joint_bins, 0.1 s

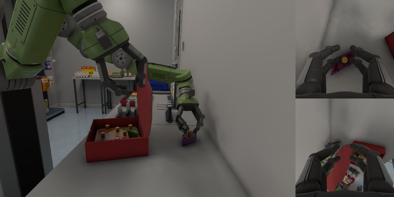R joints 16 -11 78 68 94 -152 -141, 541 -210 1029, 37 38 -85, -80 -33 -50, 24, tips 18 -20 146, 18 20 147, -18 20 147, -18 -20 146. L joints 1 50 11 18 69 -89 28, 709 38 822, 15 -66 -74, -98 -22 0, 24, tips 18 20 146, 18 -20 146, -18 -20 146, -18 20 147. Torso joints 668. Base. Camera 654 -579 1083, -19 96 -23, 98 20 1

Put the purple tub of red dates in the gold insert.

128 128 128 128 128 128 128 48 128 128 128 128 128 128 128 128 128 128 128 128 128 128 128 128 128 128 128 50 128 128 128 128 128 128 128 128 128 128 128 128 128 128 128 128
